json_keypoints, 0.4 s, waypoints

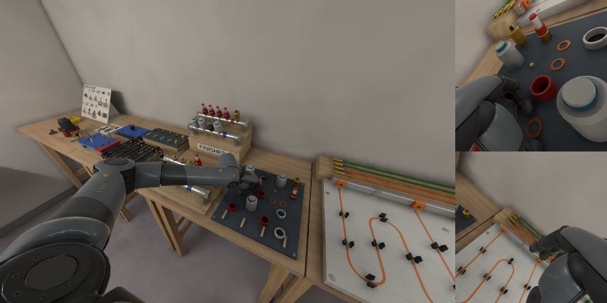R 401 -365 403, -1 0 -100, 100 0 -1, 96, tips 17 -13 122, 29 106 123, 6 107 125, -18 107 121. L 613 116 -1, -1 0 -100, -71 70 0, 21, tips 17 -20 108, 26 -72 109, 6 -44 75, -13 -40 67. Base. Head 22 36. Camera 131 33 578, 75 30 -58, 37 -93 0
{"right": {"points": [401.8, -364.5, 523.4, 343.1, -364.6, 403.8, 459.1, -364.7, 403.1], "thumb": [16.9, -12.7, 121.9], "index": [29.1, 106.0, 123.5], "middle": [5.6, 107.0, 124.6], "ring": [-18.0, 106.8, 121.1]}, "left": {"points": [613.7, 116.5, 119.0, 598.2, 130.6, -0.9, 627.5, 101.9, -1.1], "thumb": [17.3, -20.3, 107.7], "index": [26.3, -71.8, 108.7], "middle": [5.6, -43.9, 75.3], "ring": [-13.1, -40.2, 66.9]}, "base": [0.0, 0.0, 0.000], "head": [0.384, 0.621]}

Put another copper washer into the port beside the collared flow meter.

{"right": {"points": [401.8, -364.6, 523.3, 343.1, -364.7, 403.7, 459.1, -364.8, 403.0]}, "left": {"points": [613.1, 116.3, 117.7, 600.2, 127.9, -2.2, 624.3, 104.2, -2.3], "thumb": [17.3, -25.4, 107.5], "index": [26.3, -66.8, 108.6], "middle": [5.6, -43.9, 75.4], "ring": [-13.1, -40.2, 67.0]}, "base": [-0.1, 0.0, 0.000]}
